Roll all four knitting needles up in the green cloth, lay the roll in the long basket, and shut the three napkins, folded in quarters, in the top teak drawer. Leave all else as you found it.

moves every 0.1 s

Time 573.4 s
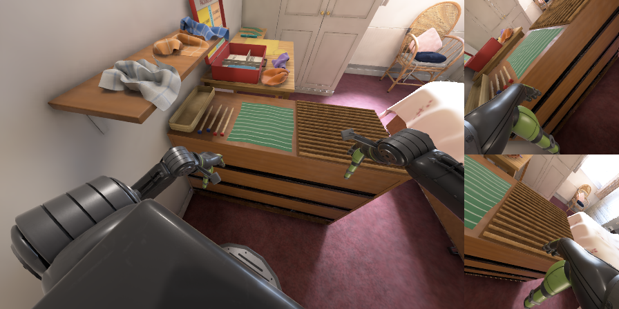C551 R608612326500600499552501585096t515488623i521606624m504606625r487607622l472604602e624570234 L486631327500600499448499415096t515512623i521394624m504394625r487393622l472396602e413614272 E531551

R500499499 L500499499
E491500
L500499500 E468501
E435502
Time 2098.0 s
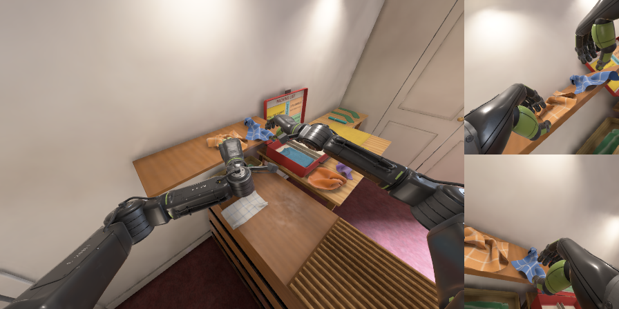C538 R541585395470578555479439576029t515525624i521569625m504569626r487570622l473572609e609571291 L503595374495570571518571432026t515474624i521433625m504433625r488432622l473430609e437594301 E497538

hold
hold
L498501501498498499500t500501500i500499500m500499500r500499500l500499500
L497503503495497498500t500502500i500497500m500497500r500498500l500497500
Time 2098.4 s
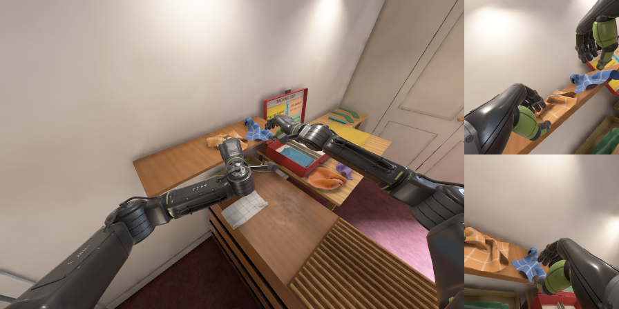C538 R541585395470578555479439576029t515525624i521569625m504569626r487570622l473572609e609571291 L503595374494572570520569431027t515474624i521432625m504432625r487432622l473430609e438594301 E497538

L497504506493496497500r500498500
L497505507492496497500t500503500i500497500m500497500r500497500l500497500
L497505508492495497500
L497506508492495496500t500503500i500498500m500498500r500497500l500498500
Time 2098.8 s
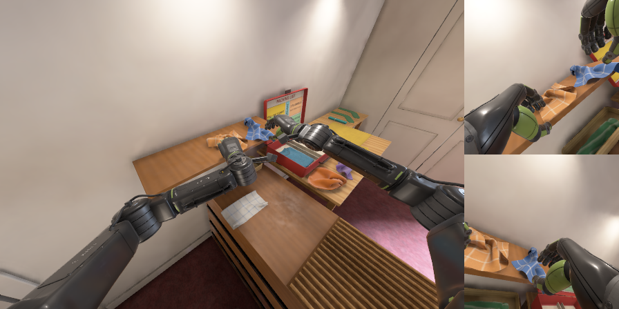C538 R541585395470578555479439576029t515525624i521569625m504569626r487570622l473572609e609571291 L502599378493580560528559425034t515477624i521429625m504429625r487428622l473426609e442593301 E497538

L497506508492496496500
L496506507493496497500t500503500i500498500m500498500r500498500l500497500
L497505505494497498500i500498500
L498505503496498499500
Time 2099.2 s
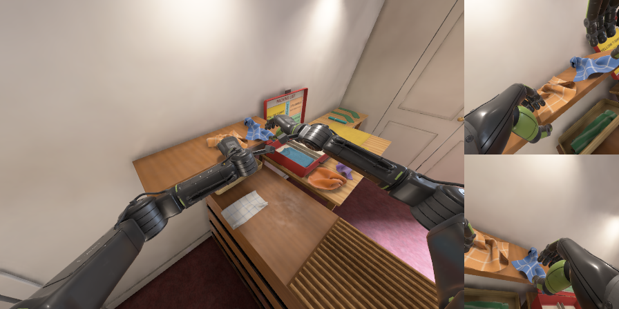C538 R541585395470578555479439576029t515525624i521569625m504569626r487570622l473572609e609571291 L501602381493586551534550420039t515480624i521426625m504427625r487426622l473424609e445592302 E497538

L498505501497499499500
L498505500
L498504500499500499500
L498504500t500499500l499500500
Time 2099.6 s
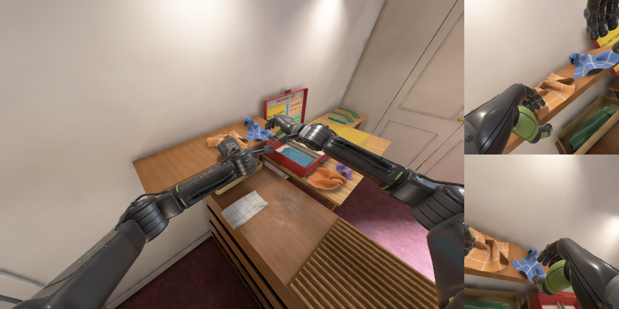C538 R541585395470578555479439576029t515525624i521569625m504569626r487570622l473572609e609571291 L501604381494587549535548419039t515480624i521426625m504426625r487426622l473423609e446593301 E497538

L499504499
L499504499499500500500
L499502499
L499501499i500501500r500504500l500504500
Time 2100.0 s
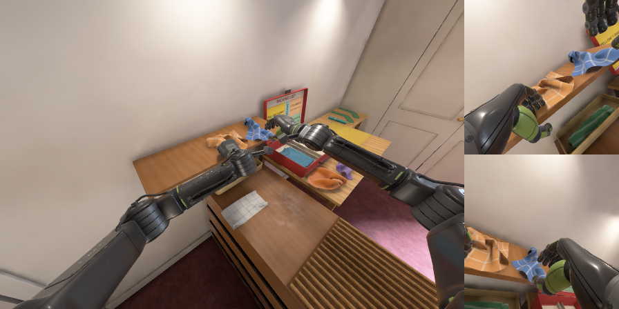C538 R541585395470578555479439576029t515525624i521569625m504569626r487570622l473572609e609571291 L501606381494588548535547419038t515480624i521426625m504426625r487426622l472424609e446593301 E497538

L499501499501500500500t500499500r500506500l500506500
L499501498503500501500
L500501497504500502500t500499500m500501500e498500500
L500501497506500502500t500499500i500501500l500501500
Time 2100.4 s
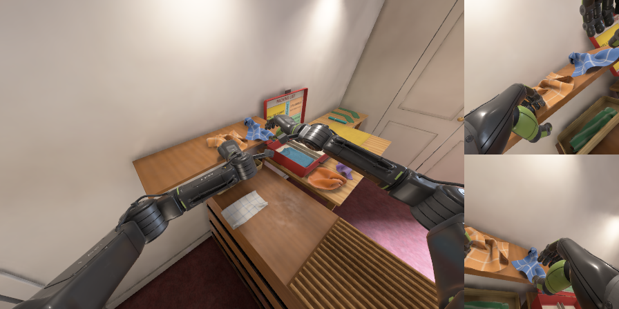C538 R541585395470578555479439576029t515525624i521569625m504569626r487570622l473572609e609571291 L501606381492585552534552421037t515479624i521427625m504426625r487429622l472429609e446594301 E497538

L500501496508500503500r500502499l500501500
L500501495509500504500t500499500m500501500r500502499
L500501495510500504500t500499500i500501500l500501500
L500500495510500504500t500499500
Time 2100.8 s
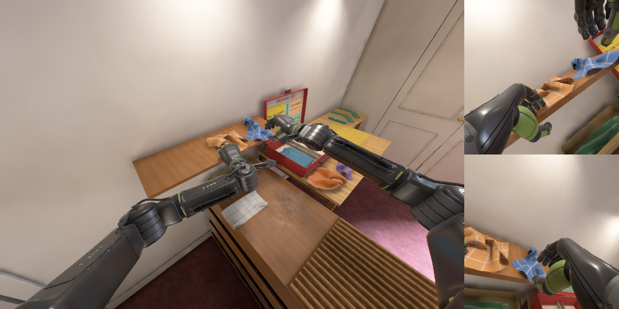C538 R541585395470578555479439576029t515525624i521569625m504569626r487570622l473572609e609571291 L501607380488576564531564429035t515478624i521428625m504428625r487431621l472430609e445596300 E497538

L501500496510500505500t500499500m500501500l500501500
L501500496511500504500t500496500i500505500m500504500r500504500l500503500
L500500496510500504500m500504500
L499500496508500504500t500496500i500505500m500504500r500504500l500503500
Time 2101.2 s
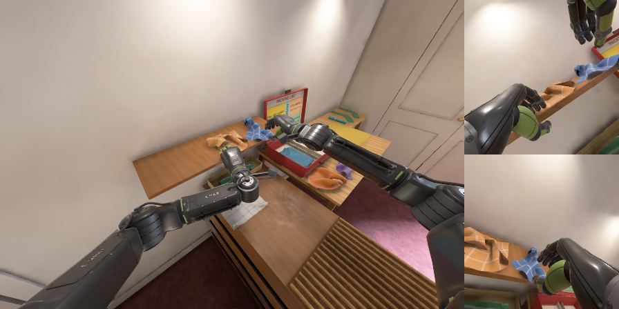C538 R541585395470578555479439576029t515525624i521569625m504569626r487570622l473572609e609571291 L502607379483565574526576440027t515474624i521433625m504431625r487435621l472433609e445598299 E497538

L500500497507500503500t500496500i500505500m500504500
L500500497505500502500m500504500
Lt500497500m500504500
L499499499501500500500t500499500m501500500
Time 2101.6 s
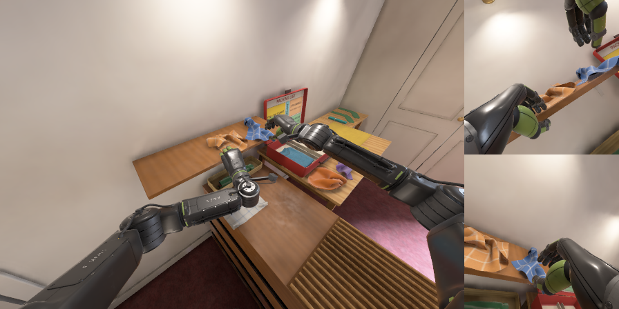C538 R541585395470578555479439576029t515525624i521569625m504569626r487570622l473572609e609571291 L502607379481560578524580444019t515471624i521437625m504436625r487436621l472434609e445599298 E497538

L499499499t500498500m500502500
Lt500499500i500502500m500501500r500506500l500506500
Lt499500500i500499500m499500500r500499500l500499500
R501499500 L499497500498500499500i500498500
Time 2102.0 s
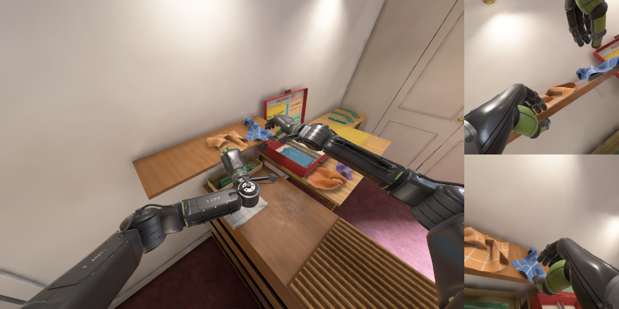C538 R541585395470578555479439576029t515525624i521569625m504569626r487570622l473572609e609571291 L502607379482560578524580444018t515470624i521437625m504436625r487437621l472436610e445599298 E497538

R503499501 L499496501496500498500t500503500i500496500m500498500r500495500l500495500e501494504
R505498501 L499494502494500497500
R506498501 L498494502493500497500t500503500i500497500m500497500r500497500l500497500
R507498502 L498495502493500497500m500498500
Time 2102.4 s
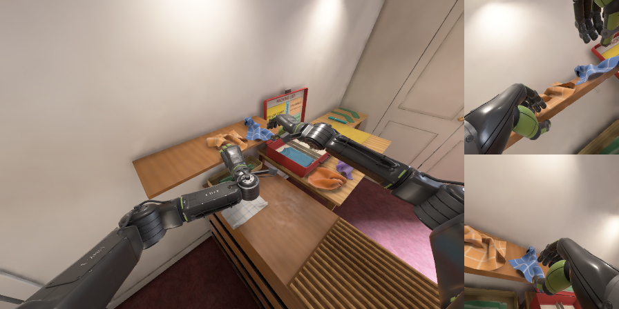C538 R544585396470578555479439576029t515525624i521569625m504569626r487570622l473572609e610570291 L502605380484568572527573437024t515473624i521433625m504433625r487433621l472431610e445596299 E497538

R508498502 L498496502494500497500t500503500i500497500m500497500r500497500l500496500
R508498502 L499497502494500497500
R507498502 L498498502494500497500t500504500i500496500m500496500r500496500l500496500
R506499501 L497499502494500498500
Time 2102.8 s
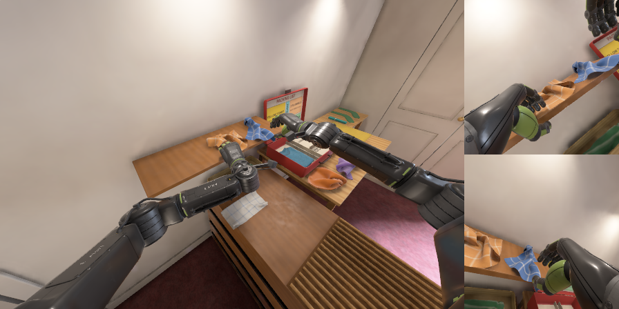C538 R548585398470578555479439576029t515525624i521569625m504569626r487570622l473572609e611568290 L502605381487575565530566431032t515476624i521429625m504429625r487429621l473427610e445595300 E497538

R505499501 L497500503495500498500t500504500i500496500m500496500r500496500l500497500
R503499501 L498500502495500497500
R502499500 L498500501495500497500
L498500500495500498500
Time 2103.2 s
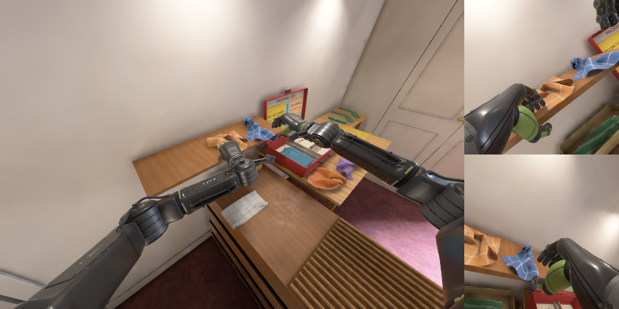C538 R550585399470578555479439576029t515525624i521569625m504569626r487570622l473572609e611568290 L501606382490580559532559426038t515479624i521426625m504426625r487426622l473425610e446594301 E497538

L498500499495500498500i500501500
L499501499495500497500
L499501499495500497500m500501500
L499502499495500498500
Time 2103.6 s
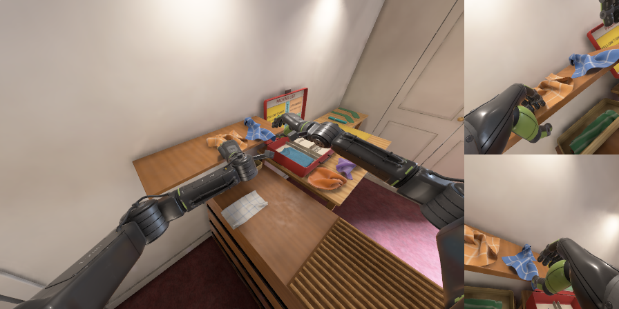C538 R550585399470578555479439576029t515525624i521569625m504569626r487570622l473572609e611568290 L501606382492584553534552422038t515480624i521427625m504425625r487426622l473425610e446594301 E497538

Lm500501500r500503500l500503500
L499503499t500496500i500503500r500506500l500505500
L499503499501500500500t500497500m501500500r500503500l500502500
L499504498503500501500t500497500m500502500r500501500l500503500
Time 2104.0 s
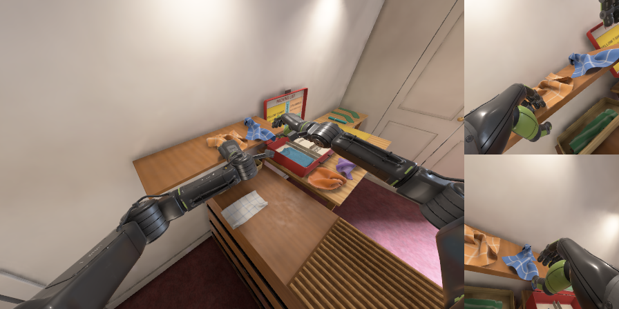C538 R547585399470578554478439576029t515525624i521569625m504569626r487570622l473572609e610567291 L499606382492584553535553422034t515477624i521430625m504425625r487428622l473428610e445594300 E497538

L500504496504500502500t500497500i500502500m500503500l500503500
L500503496506500503500
R499498498 L500503496507500503500i500503499
L501502495508500503500t500498499i500503499m500504499l500502500e499502499
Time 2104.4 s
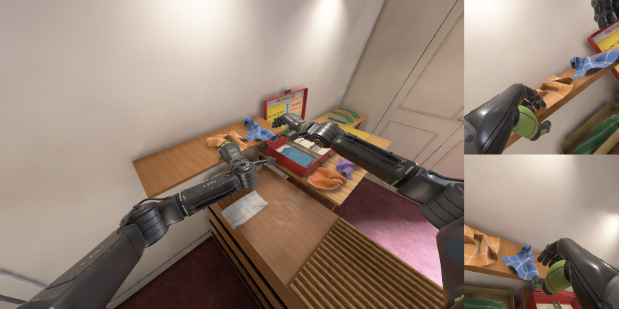C538 R550585399470578555479439576029t515525624i521569625m504569626r487570622l473572609e611568290 L502607381488578561531561428031t515474624i521430625m504426625r487429622l473431610e446596300 E497538

L501502494508500503500i500503499r500501500
L500502495508500504500t500498500i500504500m500505500r500505500l500500499
L500501496508500504500t500499501r500505500l500501500
L500501496508500503500t500499501i500504500m500505500r500505500
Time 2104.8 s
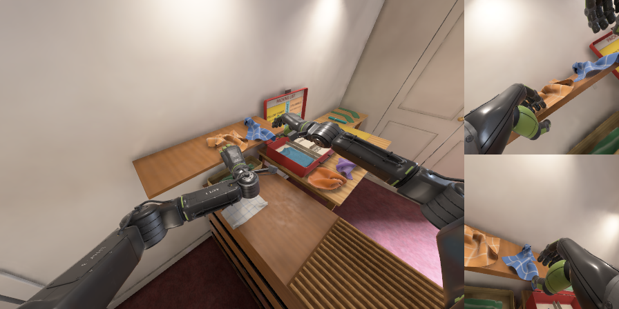C538 R550585399470578555479439576029t515525624i521569625m504569626r487570622l473572609e611568290 L502607380485570569528570435026t515472624i521433625m504430625r487432622l473432609e445597299 E497538

L500501496507500503500t500497501i500505500m500505500r500505500l500502500
L499501497506500503500t500497500m500505500l500502500
L499501497504500502500t499500500i500501500m500503500r500504499l500503500
Lt500495499i500503499m500502499r500506499l500505500
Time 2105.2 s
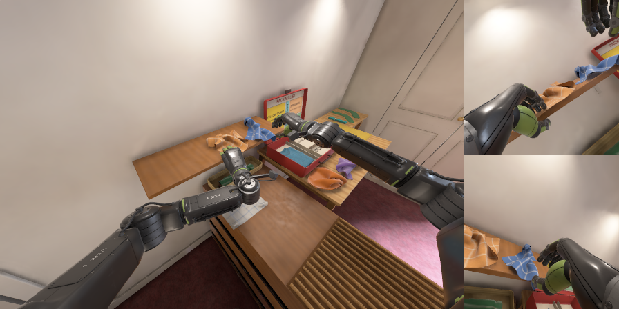C538 R550585399470578555479439576029t515525624i521569625m504569626r487570622l473572609e611568290 L503607380482563576525577442021t515470624i521435626m504433626r487436622l473436609e445598299 E497538

Lt500500499i500501500r500502500l500501500
L499501499t500496499i500503499m500502499r501505500l500502500
hold
Lt500500501i500502500
L498500499t500501500r500503499
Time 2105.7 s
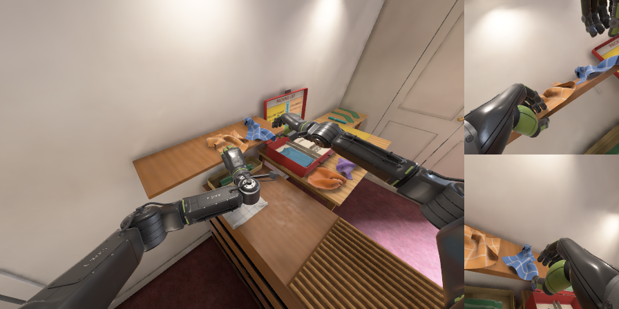C538 R547585398470578554478439576029t515525624i521569625m504569626r487570622l473572609e610567291 L500606379482563576525577442015t515466624i521437625m504435625r487437623l473438609e444598298 E497538

L498499499498500499500t500501500r500504499l500501500
L497498500498500498500m500501500
L497496500498500498500
L497496499498500499500
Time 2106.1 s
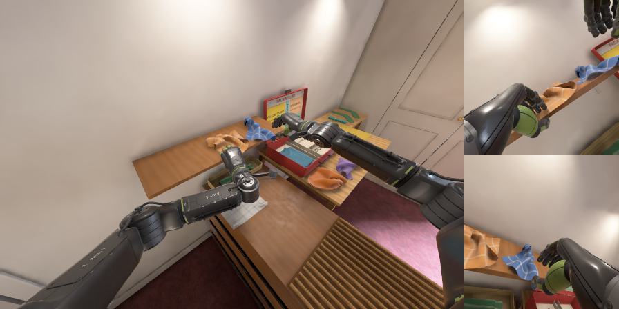C538 R550585399470578555479439576029t515525624i521569625m504569626r487570622l473572609e611568290 L502606380483565574526575440015t515467624i521438625m504436625r487439622l473439609e445597299 E497538

L497495499498500499500r500502499
L498495499r500502499
L499495498
L500496498499500500500r501500500
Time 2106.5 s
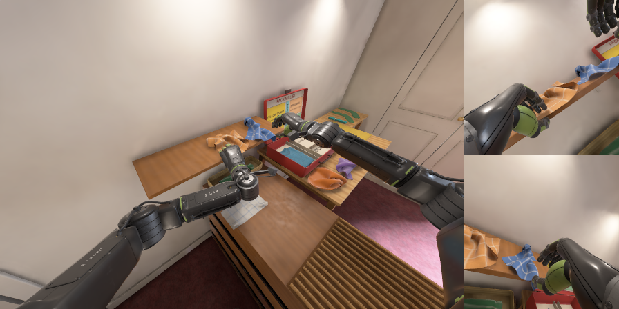C538 R550585399470578555479439576029t515525624i521569625m504569626r487570622l473572609e611568290 L502605379484567573527574438015t515467624i521438625m504436625r487442621l473439609e444597299 E497538

L499496498t500497501i500505500m500504501r500502500l500503500
L499496499
L499496499t500496500i500506500m500505500r500504500l500505500
L499497498500500499500t500495500i500506500m500506500r500504500l500505500
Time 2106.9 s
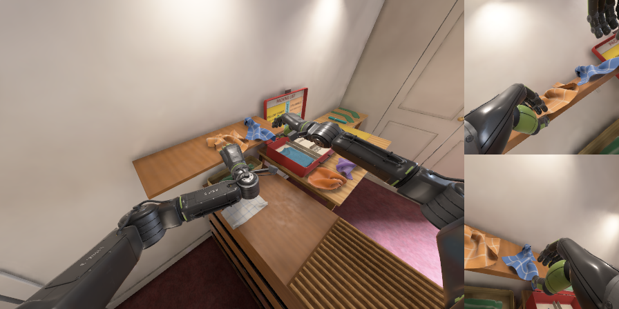C538 R550585398470578555479439576029t515525624i521569625m504569626r487570622l473572609e611568290 L502604379484567572527573438009t515465625i521442626m504439626r487443621l473442609e444596300 E497538

L499497498t500495500i500506500m500506500r500505500l500505500
Lt500495500i500506500m500506500r500505500l500506500
Lt500495500i500506499m500506500r500505500
Lt500494499i499506498m500506499r500504500
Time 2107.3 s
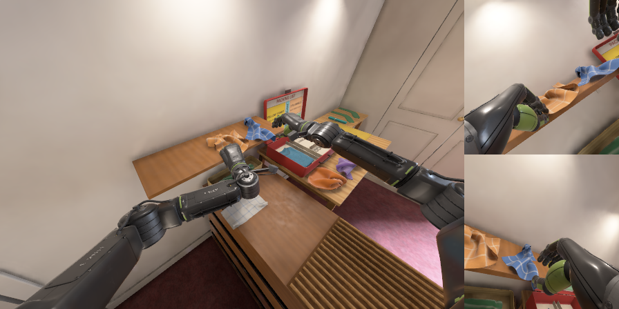C538 R550585398470578555479439576029t515525624i521569625m504569626r487570622l473572609e611568290 L502603379484568572527573437000t515461625i522449626m504447626r487450622l473450610e444596300 E497538

Lt500493499m500506499r500503500
Lt500495498m500502498
Lt501494498
Lt501492497i500506498m501502498
Lt502486496i499509497m501504499
Lt502479492i499513495m501506498
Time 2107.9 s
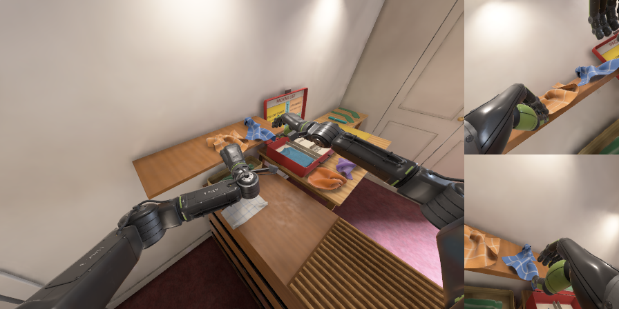C538 R550585399470578555479439576029t515525624i521569625m504569626r487570622l473572609e611568290 L502603379484568572527573437000t515460625i522449626m504449625r487453622l473451609e444596300 E497538

Lt503476490i498514494m501507497
hold
hold
hold
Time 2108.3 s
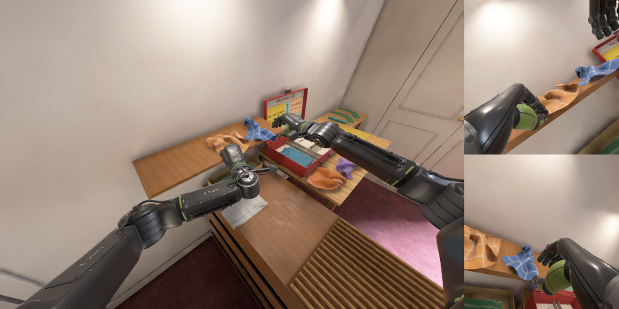C538 R550585399470578555479439576029t515525624i521569625m504569626r487570622l473572609e611568290 L502603379484568572527573437000t513459625i520450625m505449626r487453622l473451609e444596300 E497538

hold
hold
L497497496499500500500
L495495493
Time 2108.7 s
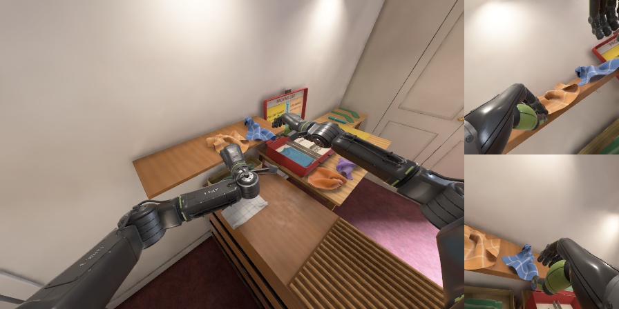C538 R550585399470578555479439576029t515525624i521569625m504569626r487570622l473572609e611568290 L502603379484568572527573437000t513459625i519450625m505449626r487453622l473451609e444596300 E497538

L494493491499501499500
L493493489499501499500e490497501
L491494489499501499500
L491495490
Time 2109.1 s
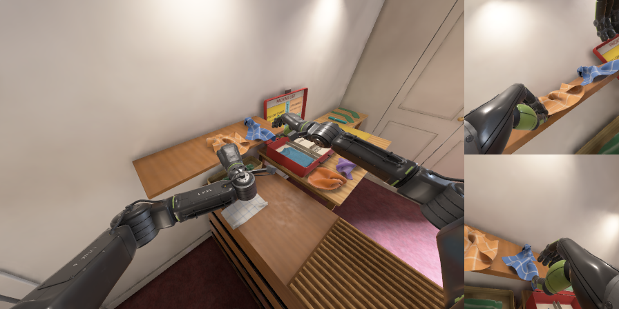C538 R550585398470578555479439576029t515525624i521569625m504569626r487570622l473572609e611568290 L499601375486569571527572435000t513459625i519450625m505450626r487453622l473451609e440596300 E497538

L489497490498500500500
L488498489
L486499487499500499500
L484499486499500499500
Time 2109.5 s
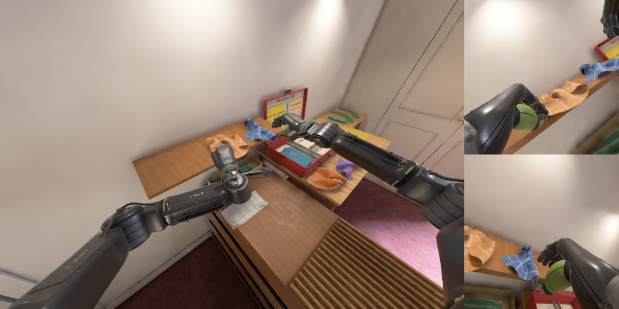C538 R550585399470578555479439576029t515525624i521569625m504569626r487570622l473572609e611568290 L494600370487571569527570434000t513459625i519450625m505450626r487453622l473451609e434597298 E497538

L483499486
L482499485499500500500
L482499485
L482499485499500499500e483500495
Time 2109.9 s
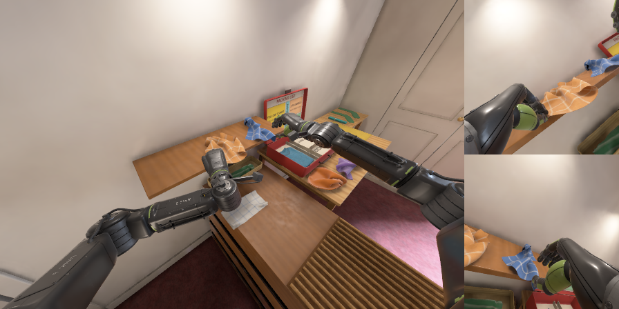C538 R550585399470578555479439576029t515525624i521569625m504569626r487570622l473572609e611568290 L487600364487572568527569433000t513459625i519450625m505450626r487453622l473451609e427599295 E497538

L482499486499499499500
L483499487
L485499488499500500500
L486498489
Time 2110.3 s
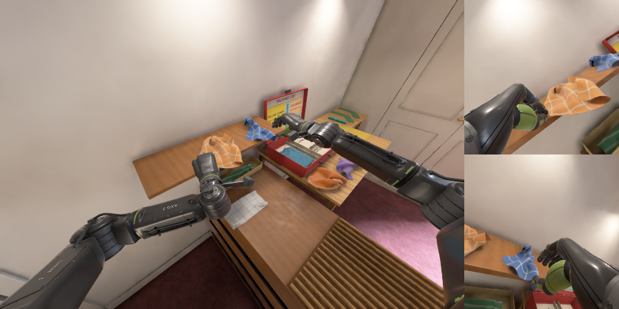C538 R550585399470578555479439576029t515525624i521569625m504569626r487570622l473572609e611568290 L480600359487573567528568432000t513459625i519450625m505450626r487453622l473451609e420600293 E497538

L489499491499500500500
L491500492
hold
hold
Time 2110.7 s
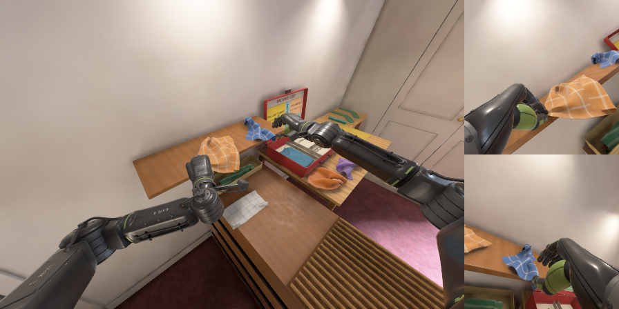C538 R550585399470578555479439576029t515525624i521569625m504569626r487570622l473572609e612568290 L477600356487573567528567431000t513459625i519450625m505450626r487453622l473451609e416600291 E497538

hold
hold
hold
hold
R498502492501500500500t500498500i500501500m500502500r500501500l500501500
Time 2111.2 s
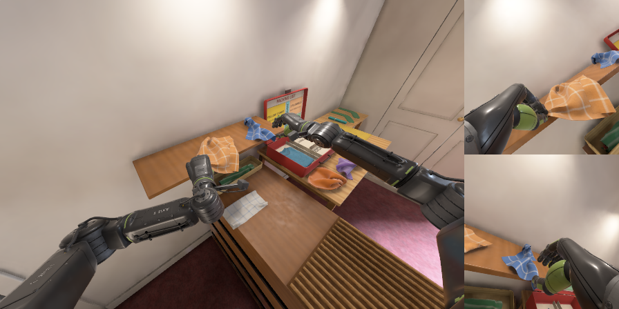C538 R550585399470578555479439576029t515525624i521569625m504569626r487570622l473572609e611568290 L477600356487573567528567431000t513459625i519450625m505450626r487453622l473451609e416600291 E497538

R497505484501499500500t500497500i500502500r500502500l500502500
R497508478501498500500m500502500
R497509476502498500500t501498500i500502500m500502500r500502500l500502500
R496511474502498501500
